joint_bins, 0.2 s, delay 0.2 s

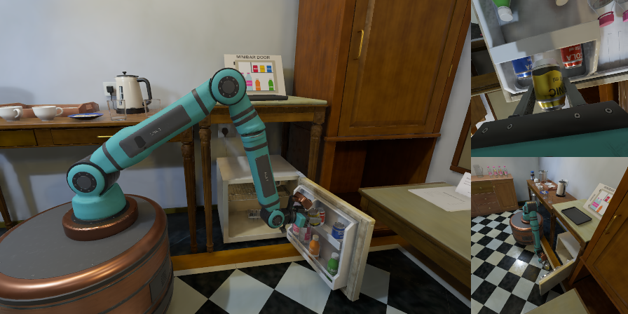R joints 33 53 112 -17 -63 4, 848 -435 387, 93 -29 -22, 30 96 0, 52. Base. Camera 18 -961 967, 56 77 -31, 81 -59 0

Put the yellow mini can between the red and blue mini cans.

127 131 121 129 131 129 110 128 128 128
